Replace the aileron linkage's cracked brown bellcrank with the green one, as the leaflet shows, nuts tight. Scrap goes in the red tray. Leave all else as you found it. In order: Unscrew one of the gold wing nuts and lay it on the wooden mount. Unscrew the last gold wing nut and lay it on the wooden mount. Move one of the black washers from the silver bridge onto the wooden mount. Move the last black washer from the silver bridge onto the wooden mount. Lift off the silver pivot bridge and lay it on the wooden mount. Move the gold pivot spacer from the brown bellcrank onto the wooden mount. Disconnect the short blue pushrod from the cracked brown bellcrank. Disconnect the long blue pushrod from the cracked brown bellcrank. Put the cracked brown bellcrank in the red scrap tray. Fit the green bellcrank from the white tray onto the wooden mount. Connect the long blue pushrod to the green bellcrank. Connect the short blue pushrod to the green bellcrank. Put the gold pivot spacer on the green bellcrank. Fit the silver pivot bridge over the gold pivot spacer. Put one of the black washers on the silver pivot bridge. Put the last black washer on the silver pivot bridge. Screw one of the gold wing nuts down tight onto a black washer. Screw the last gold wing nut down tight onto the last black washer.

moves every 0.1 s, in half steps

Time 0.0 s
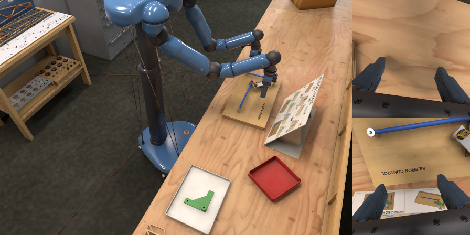C548 R619779550500600500539500592094e543745557 L627815662500600500539500592094e549774663

hold
R500494500 L500494500
R500480500e500482500 L500480500e500482500
R500464500e500466500 L500466500e500464500
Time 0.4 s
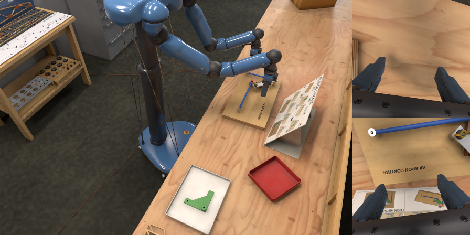C548 R619776550500600500539500592094e543743557 L627812662500600500539500592094e549773663

R497460501e498460499 L498460499e498458499
R497470501e498468499 L497468501e498466499
R498484499e500482500 L498484499e498482499
R500496500
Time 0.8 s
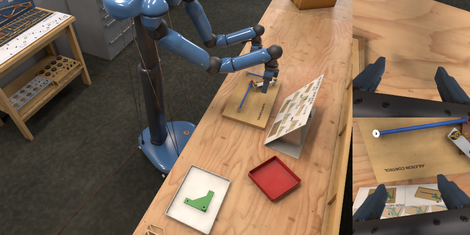C548 R618770550500600500539500592094e543736557 L626807662500600500539500592094e549766663

L500500500
hold
hold
R477502494499502485500 L500474500500500481500
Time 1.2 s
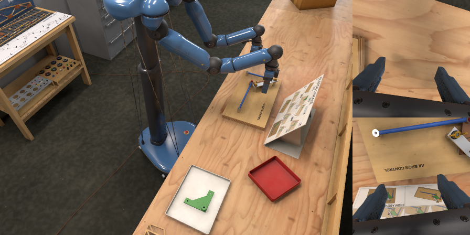C548 R619770550502600500539500592094e543736557 L627806662502600500539499592094e549766663

R451506488495504471500 L500450500500500462500
R432508482493504470500 L494436500499500464500
R425508479495504475500 L494432500500500475500
R423510479495506482500 L498434499500500481500
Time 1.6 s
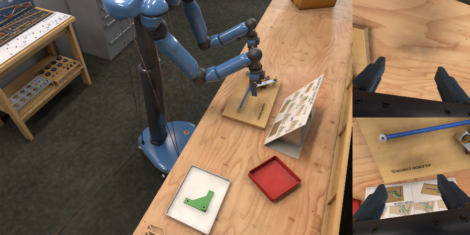C548 R603772546523597495542495591094e525754558 L626792662526597500538490592094e539769663

R425514479494508485500 L503436499501500484500
R428514481496508488500 L504436501501500484500
R427514480498508493500 L504436501499500483500
R423512479497508495500 L500436500499500483500
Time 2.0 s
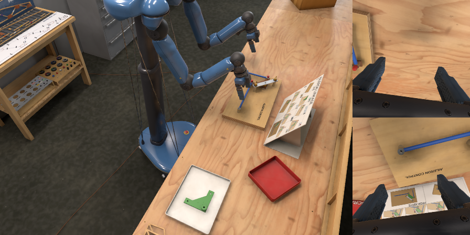C548 R587775542530595491547493588094e507765558 L627778662539592499536485592094e539770663

R422512481497508495500 L498434499500500481500
R423510479499508496500 L498432499500500481500
R423510479499510497500 L498434499499500483460
R425512479500510500500 L499434483504512482460
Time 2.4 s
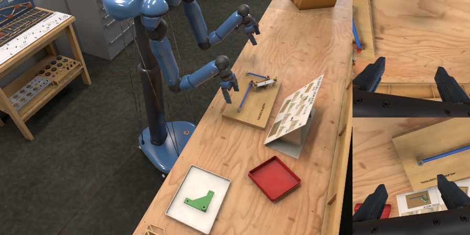C548 R569778537533594488552493585094e491771560 L626763662551586499535480592094e540769663

R427512480502510501500 L496434461512528483460
R427512480502512501500 L493434443514538482500
R427512480502514501500 L491436432514540482460
R432510482503512499500 L489470425516542490471
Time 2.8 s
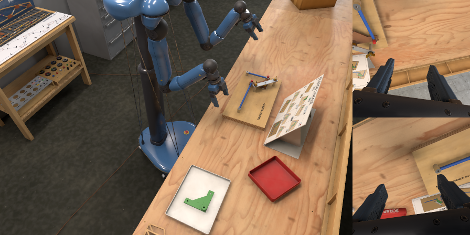C548 R553780533532594487560491579094e476773562 L625749649561579492556465575055e543768660

R444508486503510499500 L488516420518544502500
R465504491501508498500 L489546418518544508500
L489554417519544513500
R500500500 L489554417518546514500
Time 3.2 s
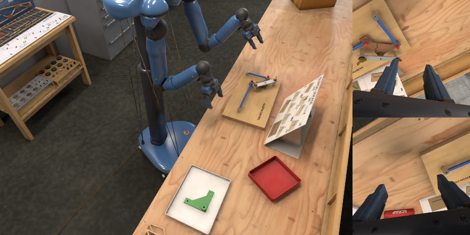C548 R547781532533593486563489577094e468773565 L622759630551584485579460546048e540769656

L489554418518546514500
L489554418519546513500
L487552418518546510500
L487550418518546510500
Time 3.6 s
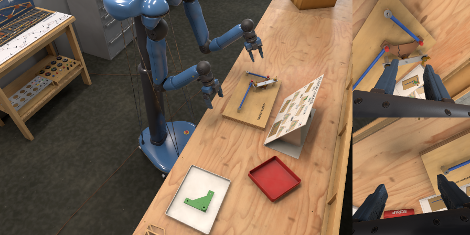C548 R547781532532594486563490577094e469773565 L619771612537591482593464509048e541768650

L487550418517544512500
L486552420517544512500
L488552422515544511500
L493546432519542519500
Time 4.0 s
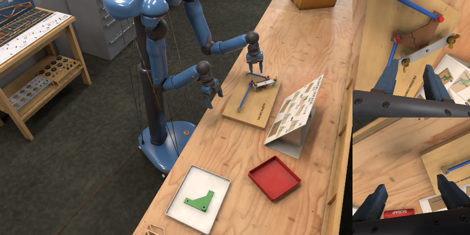C548 R547781532532594486563490577094e469773565 L616783594522596485593475472048e544765643

L493538449525538527500
L495522471520526523500
hold
hold
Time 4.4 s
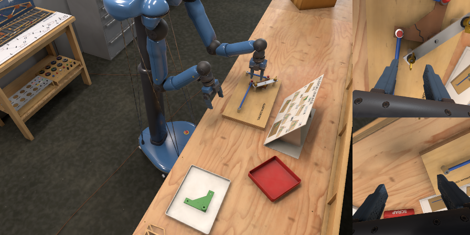C548 R547781531532594486563490577094e469773565 L616787588507600494589491456048e551759635

hold
L499498502500500500500
L500500500
L501516496501500503500
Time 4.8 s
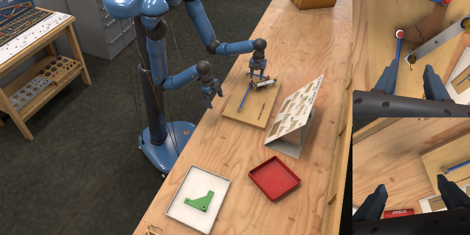C548 R547781532532594486563490577094e469773565 L615787589507600494589491456048e551759635

L502538494504500508500
L504548493508500509500
L504548493508498509500
L501534496504498506500
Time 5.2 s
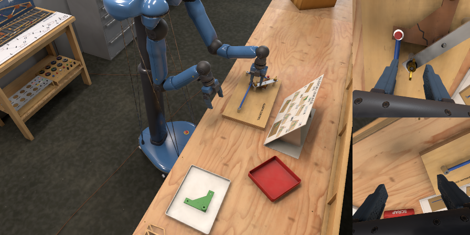C548 R547781532532594486563490577094e469773565 L616797587501600499590499456048e553758634

L501512498501500503500
L500500500
hold
L499500502500500500460
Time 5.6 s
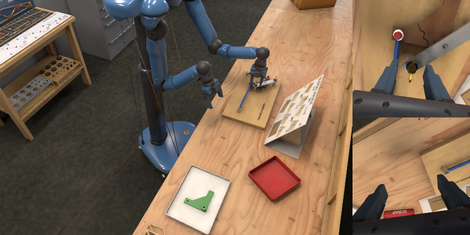C548 R547781532532594486563490577094e469773565 L616798587500600500590500456048e553758633

L500500500500500500460
L500498500500500500460
L500498500
L500500500500500500462
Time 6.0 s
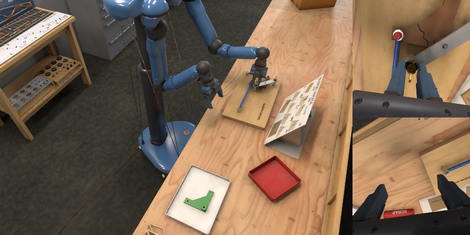C548 R547781532532594486563490577094e469773565 L616798587500600500590500456017e553758633

hold
hold
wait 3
L498500499500452500500
L500500500500402500500
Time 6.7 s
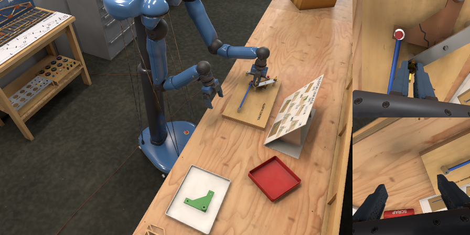C548 R547781532532594486563490577094e469773565 L616798587500600500595500470015e554758633

L500500500500388500500
L500500500500388500500
L500500500500386500500
L500500500500386500500
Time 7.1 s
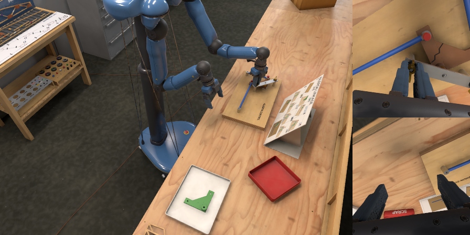C548 R547781532532594486563490577094e469773565 L616798587500600500590500544015e554757633

L500500500500386500500
L500500500500394500533
L500500500500436500500
hold
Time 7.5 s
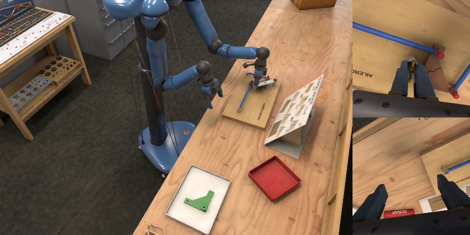C548 R547781532532594486563490577094e469773565 L616798587500600500529500596023e554757633

L500500500500498500500
L500498500500500500500
hold
L504498501
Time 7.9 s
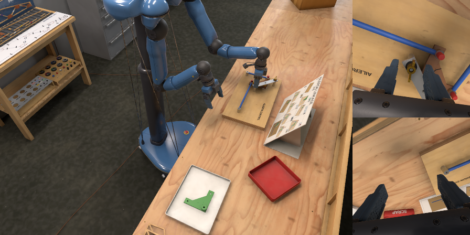C548 R547781532532594486563490577094e469773565 L616798587500600500528500596048e554757633

L527490507500508500500
L549484512499516497500
L549488518499518497500
L535496528500518500500
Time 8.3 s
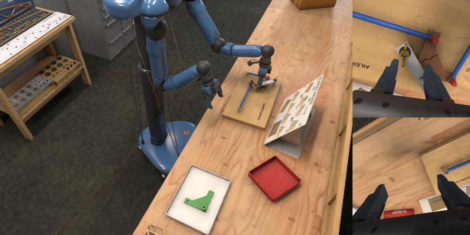C548 R547781532532594486563490577094e469773565 L624796589501600500537500593048e559754633

L512498535500518500500
L491498541500518500500
L469498538500518500500
L457498530501520498500
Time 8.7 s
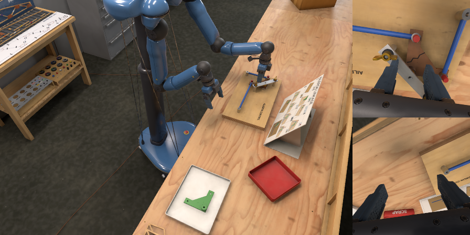C548 R547781531532594486563490577094e469773565 L624796597501600499549501587048e557757637

L451500515502520501500
L455500496502518501500
L470500477500518500500
L485500461500518500500
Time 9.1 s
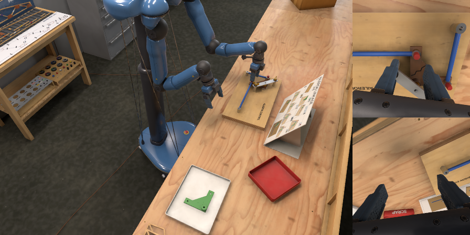C548 R547781532532594486563490577094e469773565 L615796597501600499561500579047e550761639

L505500451502518501500
L526498447500520500500
L542498455499520502500
L551498466500518500500
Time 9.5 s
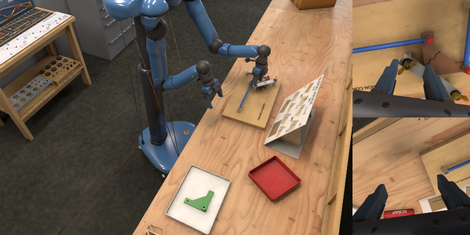C548 R547781532532594486563490577094e469773565 L619796587500600500573500569048e556756632

L549498486498518499500
L542498507498518499500
L527498528499518497500
L512498542499518497500
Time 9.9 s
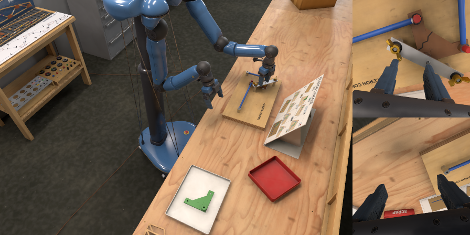C548 R547781531532594486563490577094e469773565 L628796587501600500582500558048e562751631

L493500548500518500500
L476500549500518500500
L463500536500518500500
L458500518502518501500
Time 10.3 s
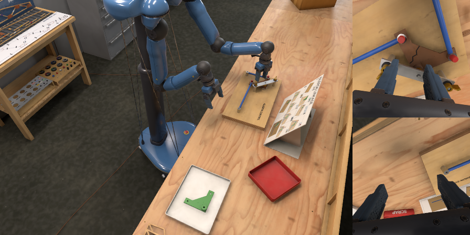C548 R547781532532594486563490577094e469773565 L625795596501600499588500547047e557757637

L462500494502518501500
L469500473500518500500
L481500454500518500500
L497500444502518501500
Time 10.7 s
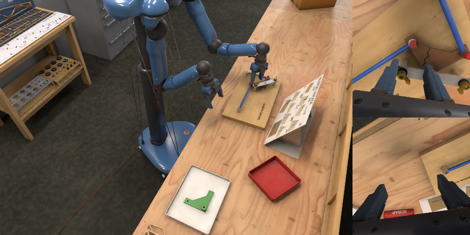C548 R547781532532594486563490577094e469773565 L618796592501600499594499533047e553759636

L515498442500520500500
L529498444498520499500
L537498464500518500500
L540498486500516500500
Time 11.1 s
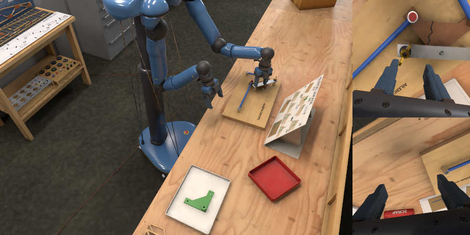C548 R547781532532594486563490577094e469773565 L623796581501600500598499518048e559752628

L537498510498518499500
L530496529498518499500
L517498545500518500500
L502498553500518500500
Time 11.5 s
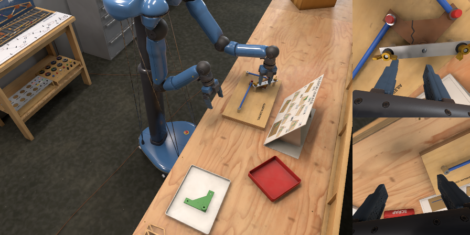C548 R547781531532594486563490577094e468773565 L629795586500600500600500505048e563750630

L486500550500518500500
L475500538500518500500
L480500521
hold
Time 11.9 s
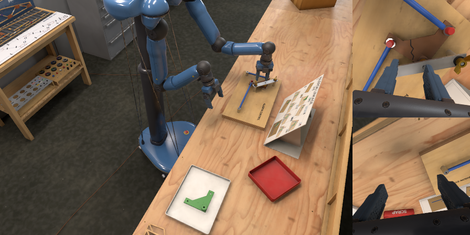C548 R547781532532594486563490577094e469773565 L626795594501600499600499493047e559755635

hold
L498500499
L494500498500502500500
L481500494500510500500
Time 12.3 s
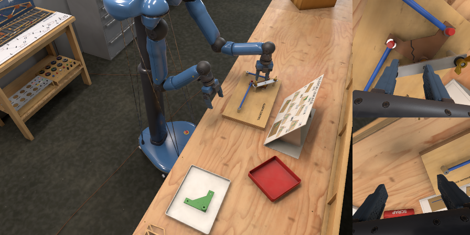C548 R547781532532594486563490577094e469773565 L625795594501600499600499493047e559755635

L465500484500516500500
L463500467500518500500
L469500452500518500500
L483498442500518500500
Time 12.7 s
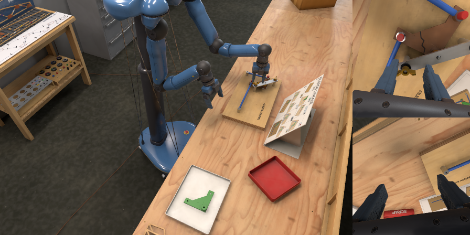C548 R547781532532594486563490577094e469773565 L618795588501600499598499480047e555757633

L499498439500518500500
L516498451500518500500
L530498468500518500500
L537498491498518499500
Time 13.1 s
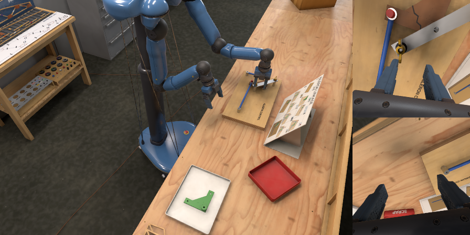C548 R547781532532594486563490577094e469773565 L621795577500600500594500466048e559751626

L540498513498518499500
L536500533500518500500
L527498545501518498500
L511500550501518498500
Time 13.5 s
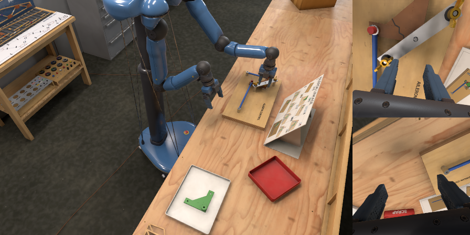C548 R547781531532594486563490577094e469773565 L628795582500600500589500455048e563749628

L491500546500518500500
L473500531500518500500
L460498512500520500500
L456500488500520500500
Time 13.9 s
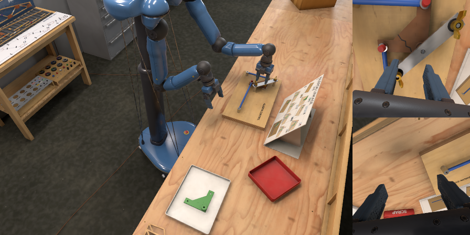C548 R547781532532594486563490577094e469773565 L624795590501600499580499441047e558755633

L454500472
L466504482501466503500
L477510499501420503500
L491510503500402500500
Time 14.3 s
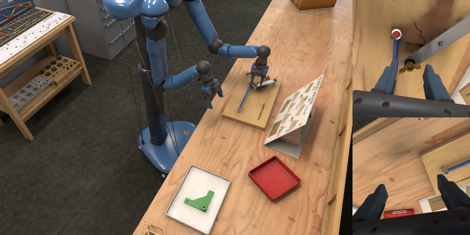C548 R547781532532594486563490577094e469773565 L616796587500600500593500462048e554757633

L499510504499406502500
L501506503499442502500
L500500500500480500500
hold
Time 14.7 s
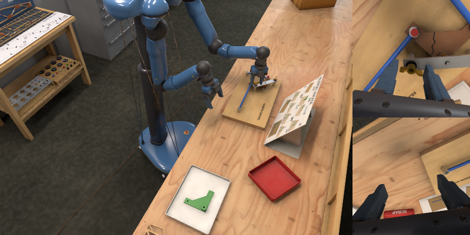C548 R547781532532594486563490577094e469773565 L616797587500600500600500507048e554757633

L500500500
L500500500500502500500
L500500500500508500500
L500498500500514500500
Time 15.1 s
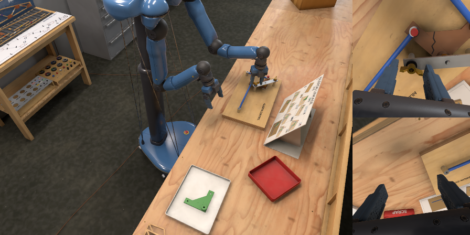C548 R547781532532594486563490577094e469773565 L616797587500600500600500504048e554757633

L500498500500510500500
L500500500500504500500
hold
L500500500500500500460
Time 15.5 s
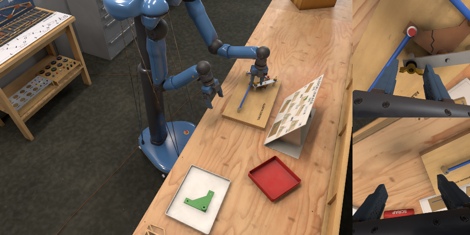C548 R547781532532594486563490577094e469773565 L616797587500600500600500500048e554757633

L500498500500500500460
L500498500500500500460
hold
L499500502500500500490
L499500502500500500490
